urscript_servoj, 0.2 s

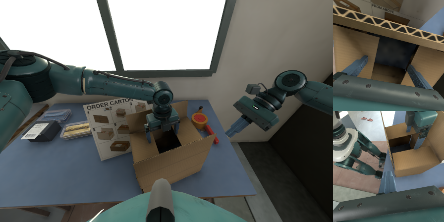R joints 71 73 -69 111 126 -83 -74, 360 -226 298, -23 63 -74, 94 34 0, 0. L joints 101 12 -112 93 101 -71 98, 431 1 205, -1 0 -100, 35 -94 0, 110. Torso joints 432. Base. Head -2 41. Camera 113 -3 618, 75 -3 -66, -3 -100 0
servoj([1.2435, 1.2699, -1.2015, 1.9321, 2.2011, -1.4402, -1.2903]) # right
rq_move(255) # right
servoj([1.7655, 0.2062, -1.9461, 1.6290, 1.7591, -1.2324, 1.7126]) # left
rq_move(0) # left
set_torso([0.432])
set_base([0.000, 0.000, 0.0000])
set_head([-0.0350, 0.7155])

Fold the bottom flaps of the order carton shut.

servoj([1.2300, 1.2719, -1.1976, 2.0690, 2.1827, -1.3618, -1.1844]) # right
servoj([1.7619, 0.2077, -1.9475, 1.6278, 1.7585, -1.2288, 1.7102]) # left
